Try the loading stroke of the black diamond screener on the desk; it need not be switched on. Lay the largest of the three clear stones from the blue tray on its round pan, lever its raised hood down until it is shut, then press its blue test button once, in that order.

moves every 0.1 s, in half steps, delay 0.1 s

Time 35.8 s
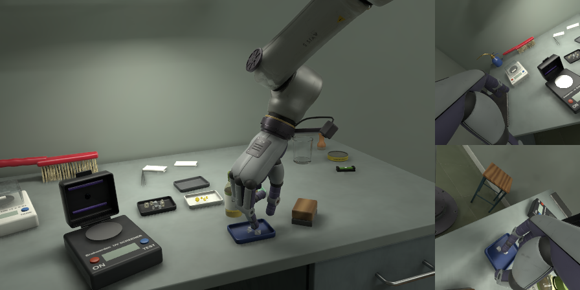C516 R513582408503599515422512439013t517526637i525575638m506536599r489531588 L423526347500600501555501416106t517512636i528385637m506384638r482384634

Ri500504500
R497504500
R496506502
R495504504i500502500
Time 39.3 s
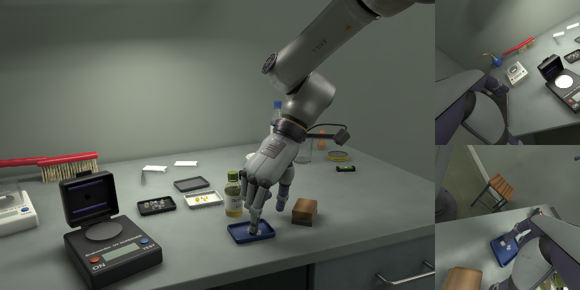C516 R516583410488598515430503429048t516503637i527598638m506536599r489531588 L423526347500600501555501416106t517512636i528385637m505384638r482384634

R509498505
hold
R502496501
R499490502
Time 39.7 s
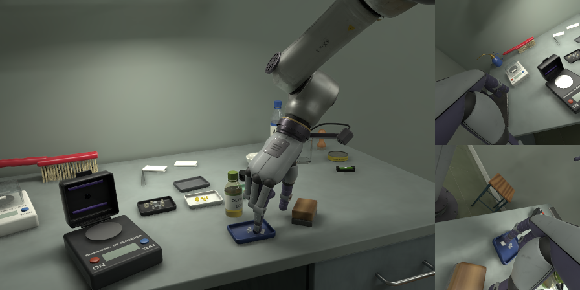C516 R517583411488598515430503429048t516503637i527598638m505536599r489531588 L423526347500600501555501416106t517512636i528385637m505384638r482384634

R498486503
R498490503
hold
hold
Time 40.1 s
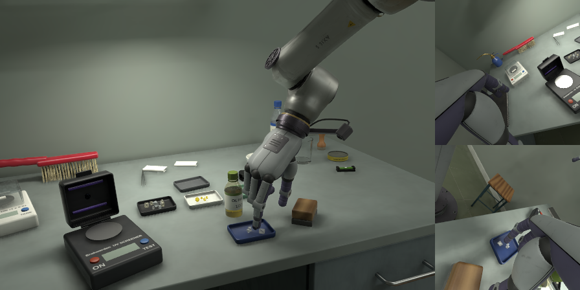C516 R517581412488598515430503429048t516503637i527598638m505536599r489531588 L423526347500600501555501416106t517512636i528385637m505384638r482384634

hold
R509500505
R514502508
R509504507
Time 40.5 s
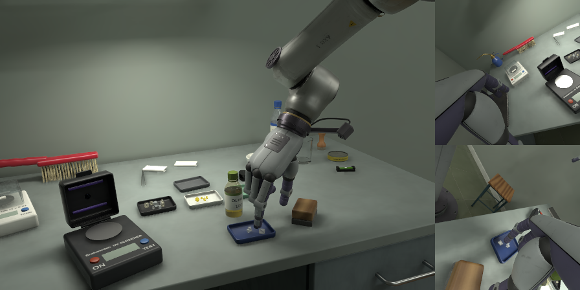C516 R518581412488598515430503429048t516503637i527598638m505536599r489531588 L423526347500600501555501416106t517512636i528385637m506384638r482384634

R503504502
R502504501
R499504502
R496504502
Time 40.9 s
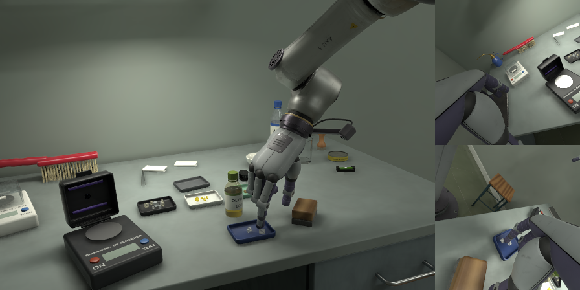C516 R519582413488598515430503429048t516503637i527598638m506536599r489531588 L423526347500600501555501416106t517512636i528385637m506384638r482384634

R493502502
hold
R499500502
hold
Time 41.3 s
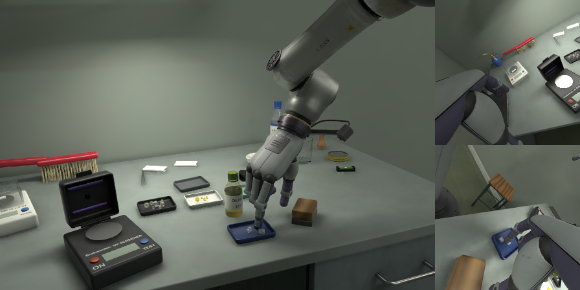C516 R518582413488598515430503429048t516503637i527598638m505536599r489531588 L423526347500600501555501416106t517512636i528385637m506384638r482384634

hold
R500498500
R501496498
R502496497
R505500496
R504502498
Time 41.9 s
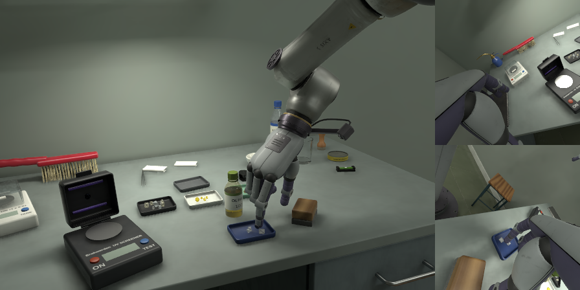C516 R518582413488598515430503429048t516503637i527598638m506536599r489531588 L423526347500600501555501416106t517512636i528385637m506384638r482384634

R501504498
hold
R499502502
R496502502
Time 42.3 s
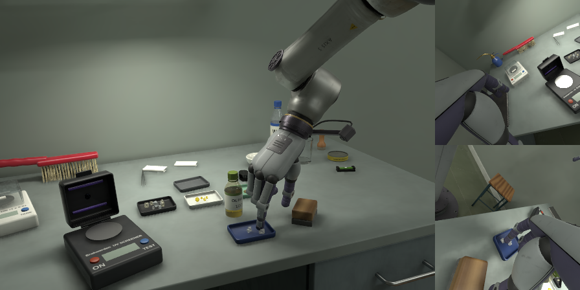C516 R519582413488598515430503429048t516503637i527598638m505536599r489531588 L423526347500600501555501416106t517512636i528385637m505384638r482384634

R495502504
hold
hold
hold
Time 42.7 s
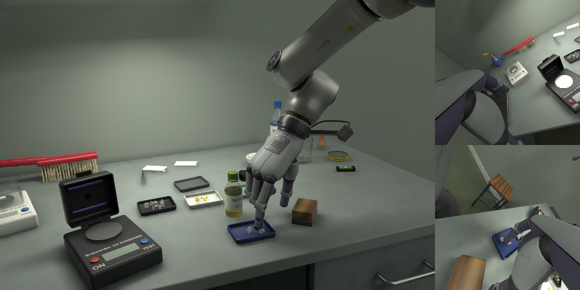C516 R518582413488598515430503429048t516503637i527598638m506536599r489531588 L423526347500600501555501416106t517512636i528385637m506384638r482384634

hold
hold
R499502502
R496504502
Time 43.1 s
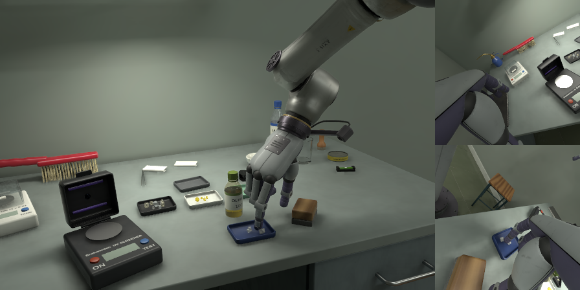C516 R518582413488598515430503429048t516503637i527598638m506536599r489531588 L423526347500600501555501416106t517512636i528385637m506384638r482384634

R496504502
R498502503
R498502503
hold
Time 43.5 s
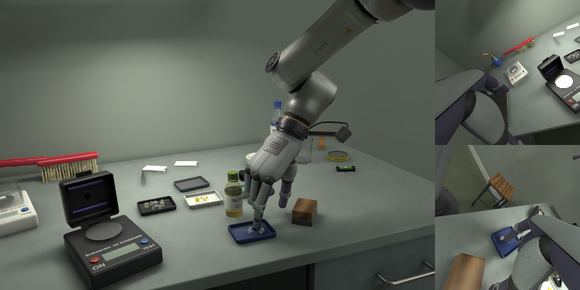C516 R517583414488598515430503429048t516503637i527598638m506536599r489531588 L423526347500600501555501416106t517512636i528385637m505384638r482384634

R500502500
hold
hold
hold
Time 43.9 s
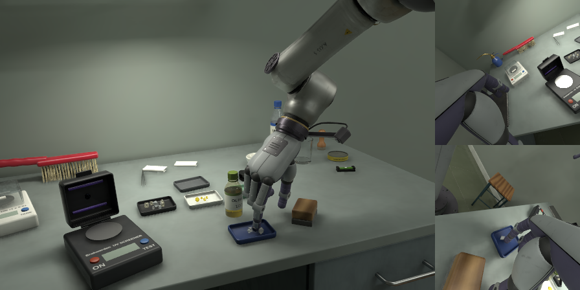C516 R517584414488598515430503429048t516503637i527598638m506536599r489531588 L423526347500600501555501416106t517512636i528385637m506384638r482384634

hold
hold
hold
hold
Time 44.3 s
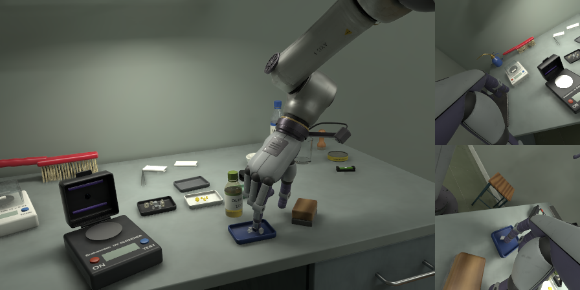C516 R517584414488598515430503429048t516503637i527598638m505536599r489531588 L423526347500600501555501416106t517512636i528385637m505384638r482384634

hold
R497498500
R496494502
R499486502
R500482500
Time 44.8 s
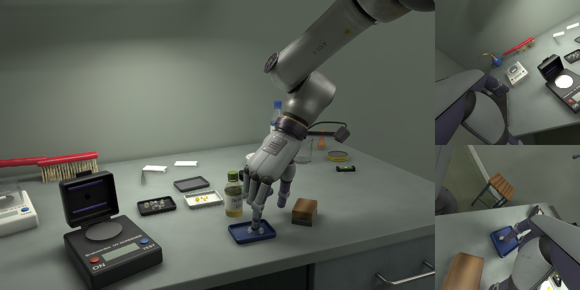C516 R517583414488598515430503429048t516503637i527598638m505536599r489531588 L423526347500600501555501416106t517512636i528385637m505384638r482384634

R500488500
R500496500
hold
hold
R498500496498502499500t500505500i500496500
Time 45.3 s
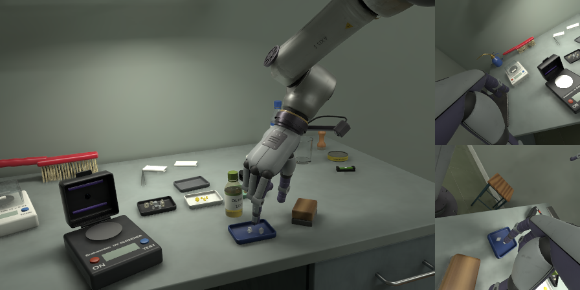C516 R517580414488598515430503429048t516503637i527598638m506536599r489531588 L423526347500600501555501416106t517512636i528385637m506384638r482384634

R498500493497504498500t500511500i499490500
R496500492497504498500t500512500i499489500
R496500489497504498500t500511500i499490500
R496500489t500510500i499489500
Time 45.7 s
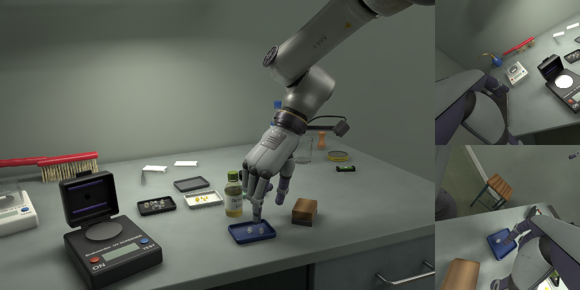C516 R516580413490599514429502430035t516512637i526590639m506536599r489531588 L423526347500600501555501416106t517512636i528385637m506384638r482384634

R496500489497502498500t500509500i499488500
R496500489497504498500t500509500i499487500
R496500489497504498500t500509500i499486500
R495500491497504498500t500510500i499493500
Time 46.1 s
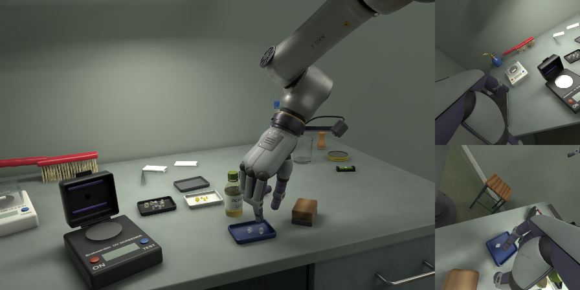C516 R516581411492599512427502432017t516523637i525576639m505536599r489531588 L423526347500600501555501416106t517512636i528385637m505384638r482384634

R495500491497504498500t500511500i499493500
R496500489497504498500t500502499i499494498m500500499
R496500489497504498500t500505498i499490497m500499496r500499497
R495500491497504498500t500503500i500500499m500500501r500500501
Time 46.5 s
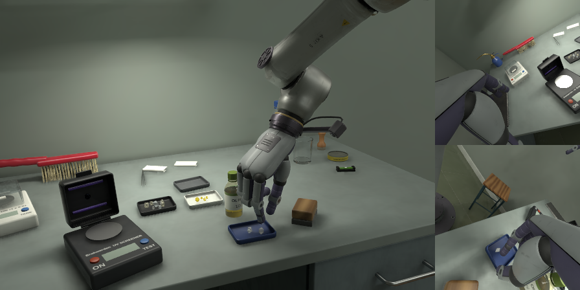C516 R515581408494599509425502434000t516534637i524564638m506536598r489531588 L423526347500600501555501416106t517512636i528385637m506384638r482384634

R495500491497502498500t500504500i500498500m500499500r500500499
R496500489497502498500t501507499i500495499m500499497r500499497
R495502491497504498500t501511496i499489496m500498495r500499495
R495502494497504498500t500500501i501505501m500501502r500501502
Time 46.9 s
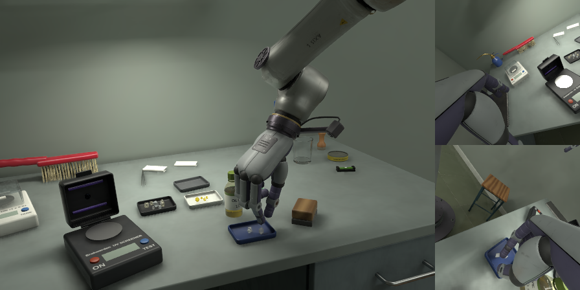C516 R514581406496600507424502436000t517537636i523561637m506536597r489530586 L423526347500600501555501416106t517512636i528385637m505384638r482384634

R495502494497504498500m500501503r500501504
R495500494497504498500
R494502495497504498500t499499500
R495502496497504498500
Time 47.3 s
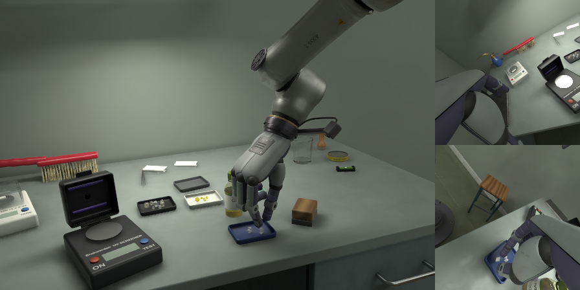C516 R513581404498600505421502438000t517537637i524565638m505536597r489531588 L423526347500600501555501416106t517512636i528385637m506384638r482384634

R495502496
R497500498498502499500
hold
hold
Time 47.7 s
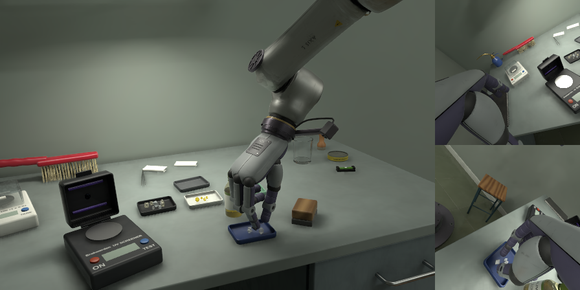C516 R512581403500600503420502440000t517537637i524566638m505536598r489530588 L423526347500600501555501416106t517512636i528385637m506384638r482384634

hold
R499506502
R497510500
R498514499
R500512500
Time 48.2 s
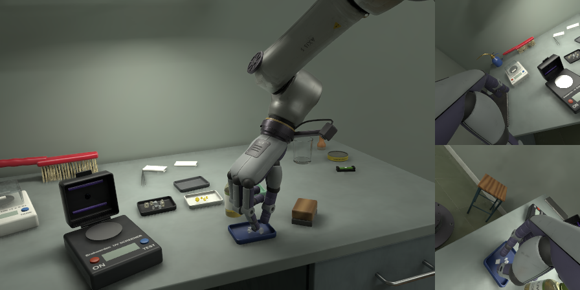C516 R511583404500600503420502440000t517537637i524566638m505536598r489530588 L423526347500600501555501416106t517512636i528385637m506384638r482384634

R500510500
R500508500
hold
hold
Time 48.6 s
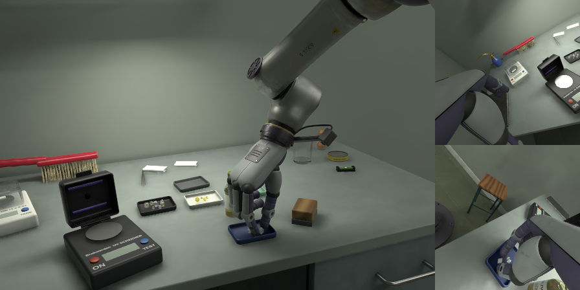C516 R511585403500600503420502440000t517537637i524565638m505536598r489530588 L423526347500600501555501416106t517512636i528385637m506384638r482384634

hold
R502502501
Ri500500501
R502502501
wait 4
Rt499504500i499494499
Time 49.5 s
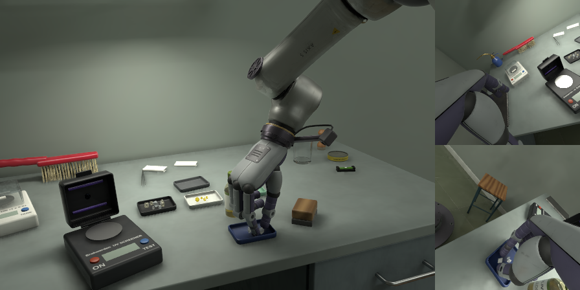C516 R512584404500600503420502440000t517537637i524565639m505536598r489530588 L423526347500600501555501416106t517512636i528385637m505384638r482384634

Rt499505500i499493499
hold
Rt499505500i499495500
R501502498t499506499
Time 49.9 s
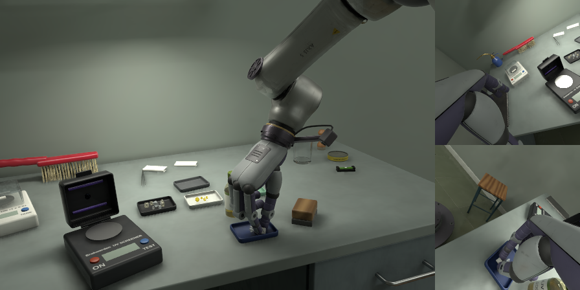C516 R512585404500600503420502440000t517540637i523558638m505537599r489530588 L423526347500600501555501416106t517512636i528385637m505384638r482384634

Ri500497500
Rt499504499i500499500
Ri500498499m500498498r500500498
Rm500498497r500499497
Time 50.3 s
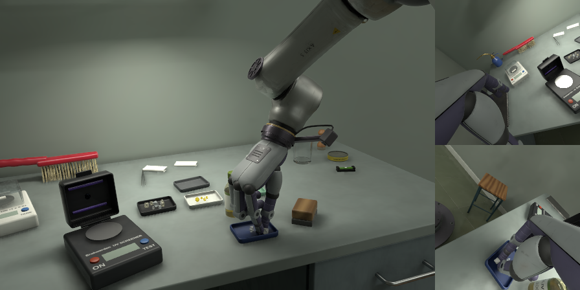C516 R512585404500600503420502440000t517541637i523556638m505537599r489530588 L423526347500600501555501416106t517512636i528385637m505384638r482384634

Rt499504499m500498496r500499497
Rm500498496r500499498
Rr500500498
hold
R500500500t499503499i500501500
R499496502t499499499i500506501m500498499r500500501
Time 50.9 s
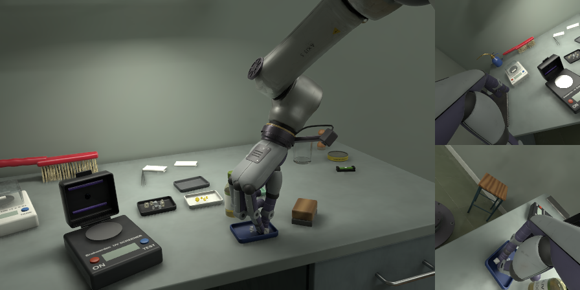C516 R512585404500600503420502440000t517541637i523555637m505537597r489530584 L423526347500600501555501416106t517512636i528385637m505384638r482384634

R499488502t499493499i501513501m500499501r500501504
R499476502t499490500i501514501m500500502
R499474502t499492500i501511500r500501503
R499486502
